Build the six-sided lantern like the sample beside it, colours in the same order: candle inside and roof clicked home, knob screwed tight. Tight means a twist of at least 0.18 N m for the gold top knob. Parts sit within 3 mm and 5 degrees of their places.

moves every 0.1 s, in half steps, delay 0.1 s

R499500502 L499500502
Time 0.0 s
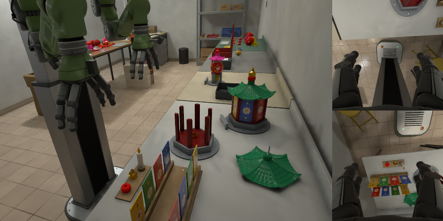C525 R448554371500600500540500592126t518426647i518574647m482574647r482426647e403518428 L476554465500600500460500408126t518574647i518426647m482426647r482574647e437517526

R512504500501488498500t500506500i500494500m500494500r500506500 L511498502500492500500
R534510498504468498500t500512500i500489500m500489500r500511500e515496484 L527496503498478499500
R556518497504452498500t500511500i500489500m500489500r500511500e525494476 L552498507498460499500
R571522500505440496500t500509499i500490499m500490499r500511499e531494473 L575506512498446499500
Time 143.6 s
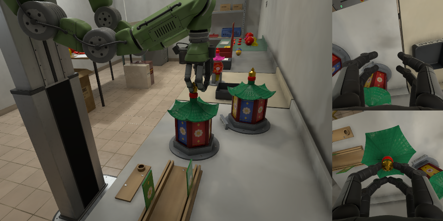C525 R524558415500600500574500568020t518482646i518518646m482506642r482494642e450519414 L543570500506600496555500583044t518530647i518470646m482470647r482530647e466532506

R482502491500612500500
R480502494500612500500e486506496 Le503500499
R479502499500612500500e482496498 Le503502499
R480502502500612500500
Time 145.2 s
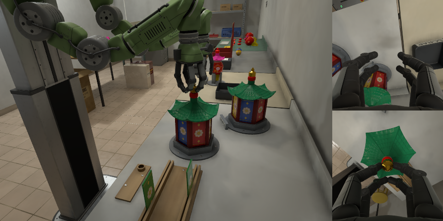C525 R517558416500600500553500415020t518482646i518518646m482507642r482494642e445524415 L544570500506600496555500583044t518530647i518470646m482470647r482530647e466532506

hold
hold
R498498499
Rt500512496i499484495
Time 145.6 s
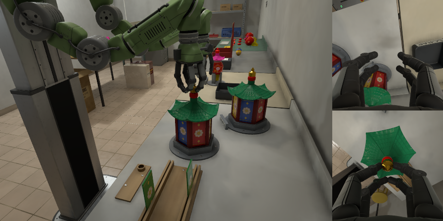C525 R517558416500600500553500415020t518482646i518518646m482507642r482494642e445523415 L543570500506600496555500583044t518530647i518470646m482470647r482530647e466532506

R497500498t500506498i499492498m500498499r500502499
R496502500t500499500i500499500m500501500r500499500
Ri500501500m500502500r500498500
Rt500499500i500502500m500502500r500498500
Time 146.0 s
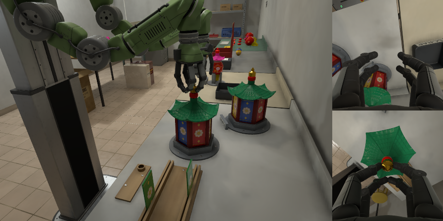C525 R517558416500600499553499415022t518481646i518519647m482508643r482493643e445524415 L544570500506600496555500583044t518530647i518470646m482470647r482530647e466532506

Rt500498500i500502500m500502500r500498500
R497500498t500497499i500503499m500503500r500497500
R500498496500472500500t500496499i500503499m500503500r500497500
R504498490500428500500t500498500i500502500m500508502r500491502
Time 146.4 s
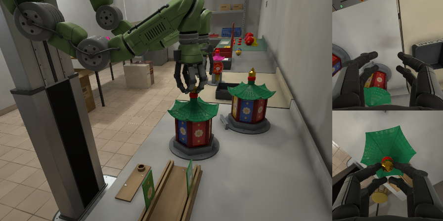C525 R517559416500600500555500416027t518478646i518521646m482510642r482491643e445524415 L544570500506600496555500583044t518530647i518470646m482470647r482530647e466532506

R507498488500400500500m500509503r500490503
R511498490500392500500m500509503r500490503
R513498494500392500500m500507502r500493502
R514498497500392500500
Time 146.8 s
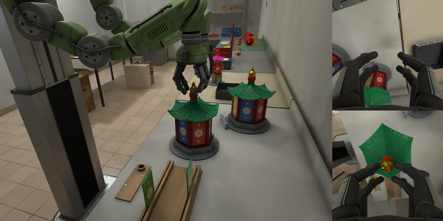C525 R520559414500600499597500474031t518477646i518523647m482519645r482480645e447521414 L544570500506600496555500583044t518530647i518470646m482470647r482530647e466532506

R514496500501392498500m500503501
R512498503501392498500
R512498507500392500500
R510498511500392500500r500499500
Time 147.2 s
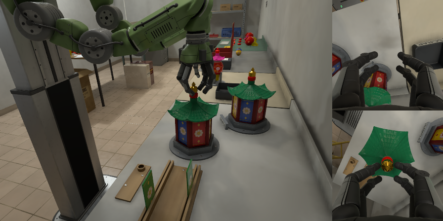C525 R523559415500600500586500551031t518477646i518523647m482523646r482478646e449517414 L544570500506600496555500583044t518530647i518470646m482470647r482530647e466532506

R507498511500392500500
R503498514500390500500e504478505 Le503500499
R500498514501392498500e503480507
R498498515501392498500e500484504 Le503498499
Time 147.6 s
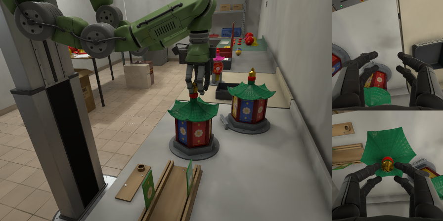C525 R525558418500600500522500598031t518477646i518523647m482523646r482477646e450513415 L544570500506600496555500583044t518530647i518470646m482470647r482530647e466532506

R495500516500392500500
R490500515500392500500
R489498514501392498500
R486498510500392500500
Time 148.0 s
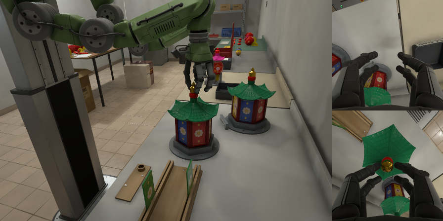C525 R524559421500600500437500577031t518477646i518523647m482523646r482477646e448511417 L544570500506600496555500583044t518530647i518470646m482470647r482530647e466532506

R483498508500392500500
R481498507500392500500
R482498503500392500500
R481498500500392500500
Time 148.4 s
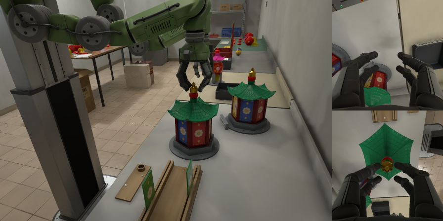C525 R522558423500600500402500518031t518477646i518523647m482523646r482477646e445509417 L544570500506600496555500583044t518530647i518470646m482470647r482530647e466532506

R480498494500392500500
R481498493500390500500
R483498489502390501500
R484500488502392501500
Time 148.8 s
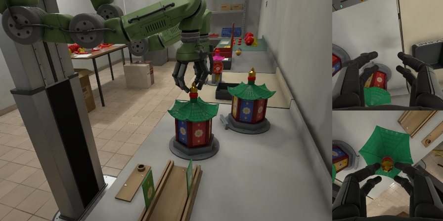C525 R518558422500600500419500441031t518477646i518523647m482523647r482477646e442506417 L544570500506600496555500583044t518530647i518470646m482470647r482530647e466532506

R488500485500392500500e490478494 Le503500499
R492500483500392500500
R495498482500392500500
R497498482501392498500
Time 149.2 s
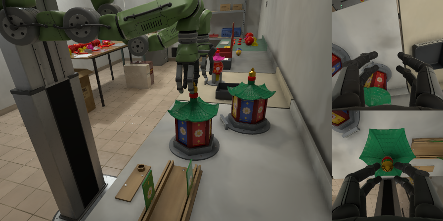C525 R516559419499600500497500400031t518477646i518523647m482523647r482477646e440502416 L543570500506600496555500583044t518530647i518470646m482470647r482530647e466532506

R499498483501394498500
R502498485500398500500
R503498488500420500500e509470496 Le503500499
R502498494500458500500e507478497
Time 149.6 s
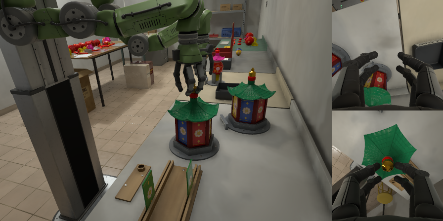C525 R517558416500600500563500422031t518477646i518523647m482523646r482477646e440498414 L543570500506600496555500583044t518530647i518470646m482470647r482530647e466532506

hold
hold
R497496498t500501500i500498500m500498500r500501500
R497494498t500504500i500495500m500495500r500504500
